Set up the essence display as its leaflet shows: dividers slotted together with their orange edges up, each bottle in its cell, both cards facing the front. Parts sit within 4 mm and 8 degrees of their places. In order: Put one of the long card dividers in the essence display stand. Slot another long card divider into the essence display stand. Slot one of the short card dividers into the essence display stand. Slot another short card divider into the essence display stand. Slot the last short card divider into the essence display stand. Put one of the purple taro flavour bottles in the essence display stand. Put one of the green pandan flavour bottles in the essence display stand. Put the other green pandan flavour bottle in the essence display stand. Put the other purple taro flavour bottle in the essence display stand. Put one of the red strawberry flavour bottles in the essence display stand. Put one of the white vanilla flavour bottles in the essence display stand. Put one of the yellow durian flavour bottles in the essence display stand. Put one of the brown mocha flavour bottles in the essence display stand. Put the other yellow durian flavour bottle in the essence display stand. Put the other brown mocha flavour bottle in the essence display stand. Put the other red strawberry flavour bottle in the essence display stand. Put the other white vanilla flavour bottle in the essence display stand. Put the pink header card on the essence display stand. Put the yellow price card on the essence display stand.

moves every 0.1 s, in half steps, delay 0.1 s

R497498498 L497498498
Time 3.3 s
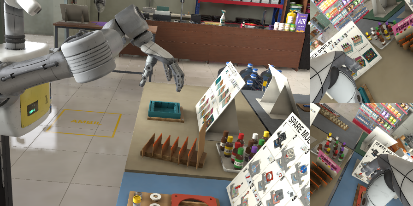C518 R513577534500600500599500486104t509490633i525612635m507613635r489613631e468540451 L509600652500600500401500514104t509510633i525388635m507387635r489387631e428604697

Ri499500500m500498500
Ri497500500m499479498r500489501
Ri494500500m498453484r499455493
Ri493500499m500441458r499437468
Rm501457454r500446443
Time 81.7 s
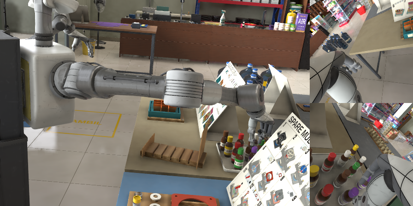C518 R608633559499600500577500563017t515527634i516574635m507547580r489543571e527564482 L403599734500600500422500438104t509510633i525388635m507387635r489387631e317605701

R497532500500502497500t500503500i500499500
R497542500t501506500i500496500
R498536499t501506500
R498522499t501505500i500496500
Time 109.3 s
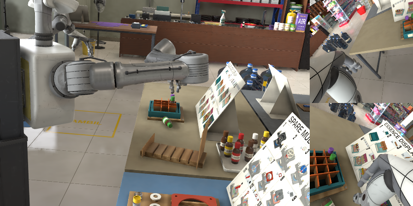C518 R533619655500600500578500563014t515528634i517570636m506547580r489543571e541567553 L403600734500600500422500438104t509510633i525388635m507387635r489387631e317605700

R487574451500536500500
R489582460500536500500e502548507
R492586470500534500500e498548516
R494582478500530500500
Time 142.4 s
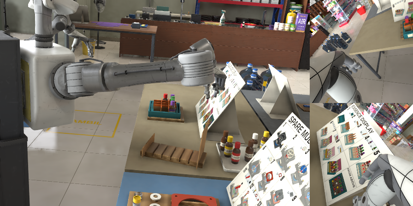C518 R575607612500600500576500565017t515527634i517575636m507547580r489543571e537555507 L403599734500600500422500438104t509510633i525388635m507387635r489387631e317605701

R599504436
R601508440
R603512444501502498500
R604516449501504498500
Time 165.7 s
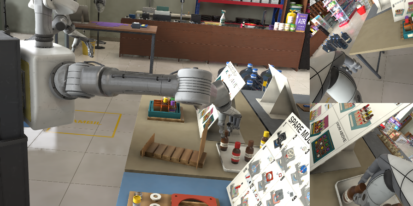C518 R587641594500600500578500563008t516533635i517567636m507547580r489544571e535566497 L403599734500600500422500438104t509510633i525388635m507387635r489387631e318605701

R498480499t500506498i501493497m500500499r500500499
R497462498t501511496i502488495m500500496r500500497
R485444504t501515495i502486495
R468432514500498500500t501515496i502488496r500500497
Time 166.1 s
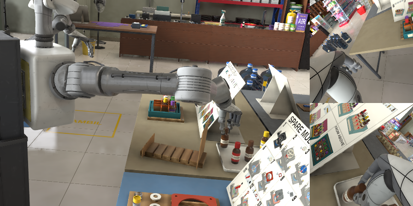C518 R586635594501600500578499563007t516533634i517565635m507547577r489544569e534564496 L403599734500600500422500438104t509510633i525388635m507387635r489387631e318605701

R446434527t501514496i502488496m500500497r500500497
R429440540500498500500t501514496i502487496m500500497r500500497e501472516
R418452552499498502500t501514496m500500497r500500497
R414460556499498502500t501514496m500500497r500501497
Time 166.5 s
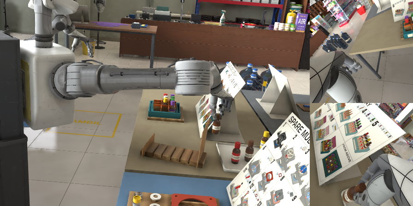C518 R573623602501600500577499564006t516534634i517565635m507547574r489544565e534558499 L403599734500600500422500438104t509510633i525388635m507387635r489387631e317605701

R415468562499496502500t501514496m500500497r500501497
R417472566t501514496m500500497r500501497
R421476571t501514496m500500497e519494569
R423480575500498500500t501514496m500500497r500501498e518490577
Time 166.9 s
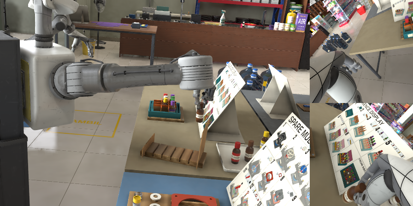C518 R556617616500600500576500565006t516534634i517565635m507547570r489545562e538557509 L403599734499600500422500438104t509510633i525388635m507387635r489387631e318605701

R427482580500496500500t501514496m500501498e516492591
R430484583t501514496m500501498r500502499e513496594
R433488585502496501500t501514496e509498596
R436490587t501514496
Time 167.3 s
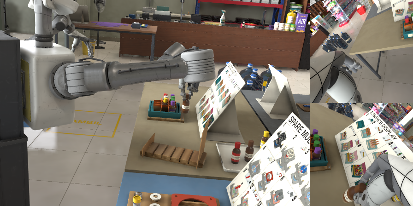C518 R542614634500600500574500567007t516534634i517565635m507548568r489547560e541556528 L403600734499600500422500438104t509510633i525388635m507387635r489387631e318605701

R442494589500496500500t501514496
R446498592t501514496
R451502595t501514496e488502605
R455504596503498500500t500514496
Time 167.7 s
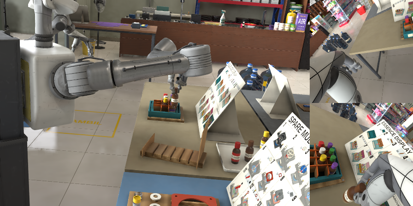C518 R531614653500600499573501568007t516534634i517565635m507548568r489547560e540556550 L403600734499600500422500438104t509510633i525388635m507387635r489387631e317605701

R461508598t500514496
R466516594503496500500t500514496
R476522584t500514496
R483528567t500514496
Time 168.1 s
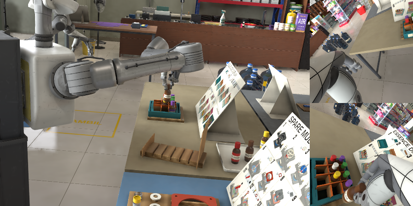C518 R524618673500600499572501570007t516534634i517566635m507548568r489547560e535560570 L403600734500600500422500438104t509510633i525388635m507387635r489387631e317605701

R491532543t500514496e483522547
R497532520t500514496
R499520504t500514496
Rt500514496
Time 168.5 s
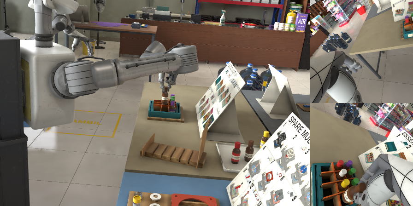C518 R523624680500600500572500570007t516534634i517566635m507548568r489547560e533563576 L403600734500600500422500438104t509510633i525388635m507387635r489387631e317605701

Rt500514496
Rt500514496
Rt500514496
Rt500514496
R502498497t500514496
R502498494t500514496
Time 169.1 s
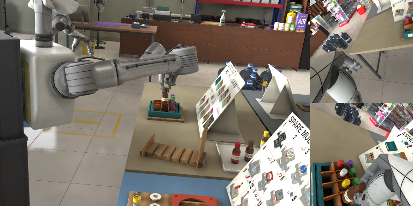C518 R523624680500600500572500570007t516534634i517566635m507548568r489547560e533563576 L403600734500600500422500438104t509510633i525388635m507387635r489387631e317605701

Rt500514496
Rt500514496
Rt500514496
Rt500514496
R501502498t500514496
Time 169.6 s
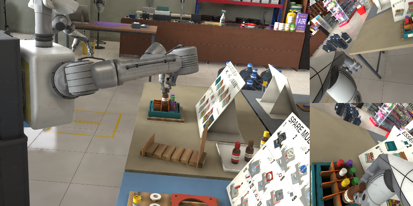C518 R523624679500600500572500570007t516534634i517566635m507548568r489547560e533563575 L403600734500600500422500438104t509510633i525388635m507387635r489387631e317605701

R503510500499500502500t500514496
R504522501t500514496
R503532500t500514496
R500542497t500514496
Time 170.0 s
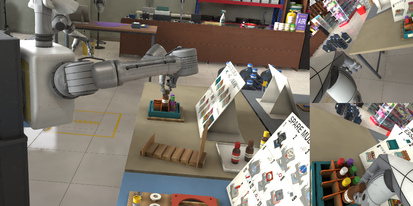C518 R524628680499600499572501570007t516534634i517566635m507548568r489547560e533566576 L403600734500600500422500438104t509510633i525388635m507387635r489387631e317605701

R500552497t500514496
R500552497t500514496
R501544496t500514496e498524506
R500530497t500507498i501493498
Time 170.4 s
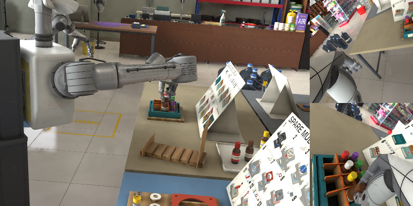C518 R524639680499600499572501570007t516534634i517566635m507548568r489547560e533573577 L403600734500600500422500438104t509510633i525388635m507387635r489387631e317605701

R500516497t500500499i500499500
Rt500499500i500501500
hold
Rt500499500i500501500
Ri500501500
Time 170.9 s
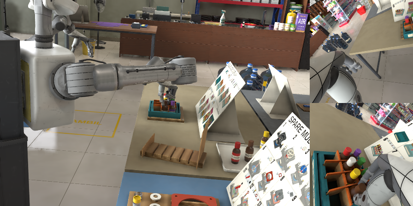C518 R524641680499600500572501570010t515531634i517567635m507548568r489547560e533574577 L403600734500600500422500438104t509510633i525388635m507387635r489387631e318605701

Rt499496500i499505500m500500501
Rt499496500i499506500m500500502r500498505
Rm500499508
Rt500499500i500502500m500499505r500499506
R500486497m500497506r500499506
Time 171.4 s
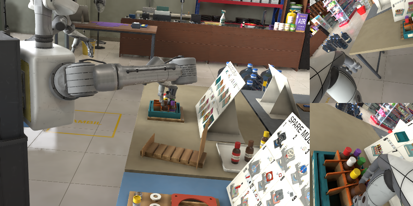C518 R524641680499600500572501570017t515527634i516573636m507547572r489545565e533574577 L403600734500600500422500438104t509510633i525388635m507387635r489387631e318605701

R500470497i500501500m500500506r500499505
R499456487r500498504
R500450473m500502504r500499502
R502448447500502500500
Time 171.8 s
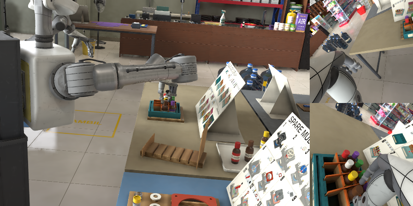C518 R524635678500600500572501570017t515528634i516575636m507547579r489543570e534569574 L403600734500600500422500438104t509510633i525388635m507387635r489387631e318605701

R503452421i500499500
R509460400498502499500e526466420
R514466392e524464409
R520470388
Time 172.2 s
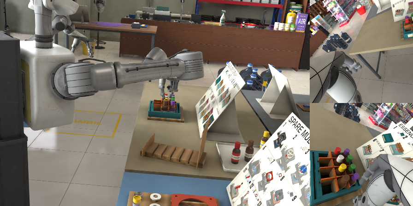C518 R525626662500600500572500569017t515528634i516574636m507547580r489543571e539563558 L403599734500600500422500438104t509510633i525388635m507387635r489387631e318605701

R526476390499502502500
R533478390
R539482392499502502500
R545484394497502500500e497480389
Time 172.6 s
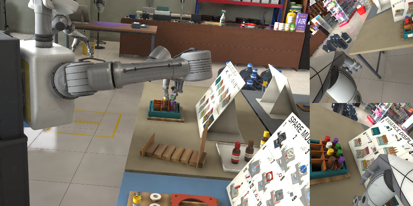C518 R530621640500600501573499568017t515528634i516574636m507547580r489543571e542560535 L403600734500600500422500438104t509510633i525388635m507387635r489387631e317605701

R553486397e490480389
R562486402499502502500e483484391
R570488407499502502500e479490396
R577492415e476492411
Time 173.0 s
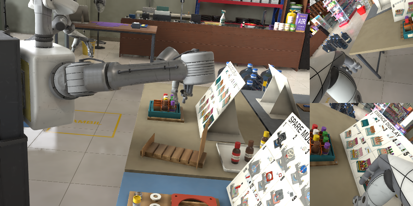C518 R541618620500600500574500567017t515528634i516574636m507547580r489543571e538556512 L403600734500600500422500438104t509510633i525388635m507387635r489387631e317605701

R582494421500504500500e475492422
R589496429
R593496437
R600498447498502499500
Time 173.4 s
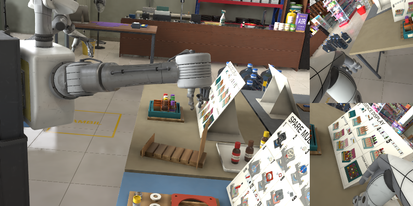C518 R558618605500600500575500566017t515528634i516574636m507547580r489543571e533555497 L403599734500600500422500438104t509510633i525388635m507387635r489387631e317605701

R603500457
R608504464
R609506473501504498500
R609506483e513508527
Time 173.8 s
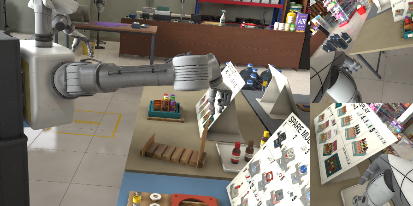C518 R580618596499600499576501566017t515528634i516574636m507547580r489543571e533556496 L403600734500600500422500438104t509510633i525388635m507387635r489387631e317605701

R611508490e518508540
R610510498
R611514504500502497500
R608520512
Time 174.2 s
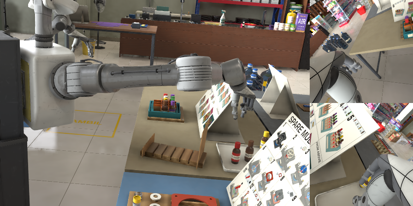C518 R603620594499600500576501565017t515528634i516574636m507547580r489543571e537559505 L403599734500600500422500438104t509510633i525388635m507387635r489387631e318605701

R606522518500504497500
R596526521
R585530522
R560534519
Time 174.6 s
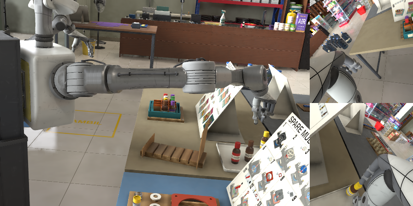C518 R624626597499600499577501563017t515528634i516574636m507547580r489543571e542566522 L403600734500600500422500438104t509510633i525388635m507387635r489387631e317605701

R532536514e506526554
R512526504
hold
hold
